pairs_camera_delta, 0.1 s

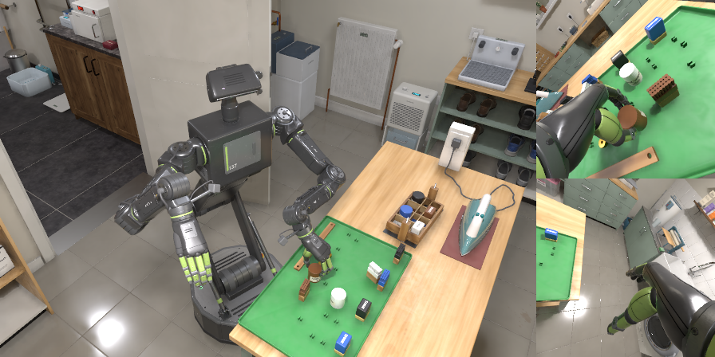R -182 228 1141, 0 77 64, 43 58 -69, 96, tips 15 -12 123, 21 106 124, 4 106 125, -13 107 122, -28 104 102. L 166 317 1495, 0 77 64, -82 -37 44, 41, tips 15 -19 124, 24 -75 126, 6 -75 124, -10 -41 59, -21 -40 53. Base. Camera 1256, 0 -77 -64

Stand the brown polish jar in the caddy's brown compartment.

R: position x=+0 y=+0 z=+0 thumb thumb_x=+0 thumb_y=+0 thumb_z=+0 | L: position x=+2 y=-6 z=-4 rotation rx=+0.1 ry=+0.0 rz=+0.0 grip=-15 thumb thumb_x=+1 thumb_y=-17 thumb_z=-3 index index_x=-1 index_y=+9 index_z=-1 middle middle_x=+0 middle_y=+7 middle_z=-2 ring ring_x=+0 ring_y=-1 ring_z=-1 little little_x=+0 little_y=-1 little_z=-1 | base forward=+0 left=+0 turn_left=+0.0
